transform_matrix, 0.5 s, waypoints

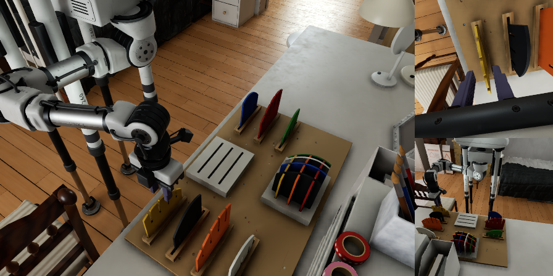R 533 -293 154, 0 0 -100, 100 -4 0, 31. Base. Camera 828 -584 773, -34 59 -73, 86 51 1
matrix: 0.044 0.999 0.000 0.533 0.999 -0.044 -0.003 -0.293 -0.003 0.000 -1.000 0.154; gripper: 0.031
base: 0.000 0.000 0.000

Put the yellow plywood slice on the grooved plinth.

matrix: 0.047 0.999 0.000 0.532 0.999 -0.047 -0.004 -0.292 -0.004 0.000 -1.000 0.127; gripper: 0.024
